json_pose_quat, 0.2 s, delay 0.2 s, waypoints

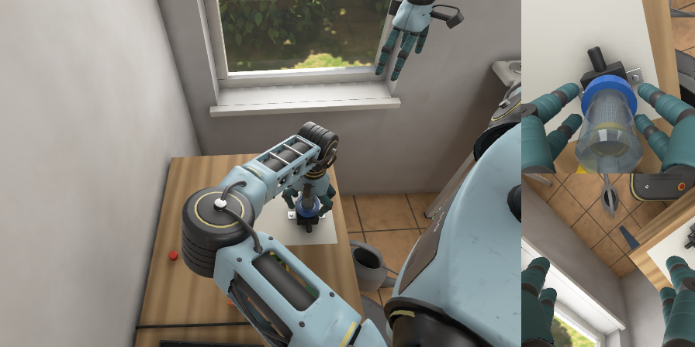R 349 -398 1114, 0 0 -100, 0 100 0, 112, tips 19 -66 131, 19 66 131, -19 66 131, -19 -66 131. L 371 -81 863, 0 0 -100, -94 -35 0, 57, tips 19 37 131, 19 -37 131, -19 -36 131, -19 36 131. Base. Camera 164 316 1555, 41 -45 -79, -78 -63 -4
{"right": {"position": [0.349, -0.398, 1.114], "rotation": [0.001, 0.000, -1.000, -0.001], "gripper": 0.112, "thumb": [0.019, -0.066, 0.131], "index": [0.019, 0.066, 0.131], "middle": [-0.019, 0.066, 0.131], "ring": [-0.019, -0.066, 0.131]}, "left": {"position": [0.371, -0.081, 0.863], "rotation": [0.002, -0.821, 0.571, -0.001], "gripper": 0.057, "thumb": [0.019, 0.037, 0.131], "index": [0.019, -0.037, 0.131], "middle": [-0.019, -0.036, 0.131], "ring": [-0.019, 0.036, 0.131]}, "base": [0.000, 0.000, 0.000]}

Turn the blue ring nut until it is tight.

{"right": {"position": [0.349, -0.397, 1.115], "rotation": [0.001, 0.000, -1.000, 0.000]}, "left": {"position": [0.371, -0.081, 0.862], "rotation": [0.001, -0.996, 0.087, -0.001], "gripper": 0.058, "middle": [-0.019, -0.037, 0.131], "ring": [-0.019, 0.037, 0.131]}}
